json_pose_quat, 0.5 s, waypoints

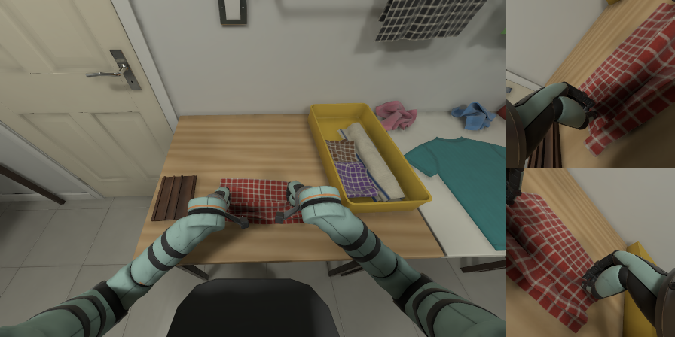R 392 -116 40, 0 0 -100, 100 5 0, 0, tips 14 37 102, 18 47 105, 4 47 104. L 391 85 12, 2 0 -100, -100 -1 -2, 0, tips 12 -41 101, 19 -47 104, 3 -48 104. Base. Head 0 46. Camera 141 0 551, 59 0 -80, 0 -100 0
{"right": {"position": [0.392, -0.116, 0.040], "rotation": [0.000, -0.688, -0.726, 0.001], "gripper": 0.000, "thumb": [0.014, 0.037, 0.102], "index": [0.018, 0.047, 0.105], "middle": [0.004, 0.047, 0.104]}, "left": {"position": [0.391, 0.085, 0.012], "rotation": [0.009, -0.712, 0.702, -0.007], "gripper": 0.000, "thumb": [0.012, -0.041, 0.101], "index": [0.019, -0.047, 0.104], "middle": [0.003, -0.048, 0.104]}, "base": [0.000, 0.000, 0.000], "head": [-0.001, 0.799]}

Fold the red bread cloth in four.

{"right": {"thumb": [0.017, 0.063, 0.087], "index": [0.016, 0.026, 0.094], "middle": [0.004, 0.037, 0.099]}, "left": {"position": [0.391, 0.085, 0.021], "rotation": [0.008, -0.712, 0.702, -0.006], "thumb": [0.017, -0.063, 0.088], "index": [0.016, -0.029, 0.095], "middle": [0.004, -0.039, 0.100]}}
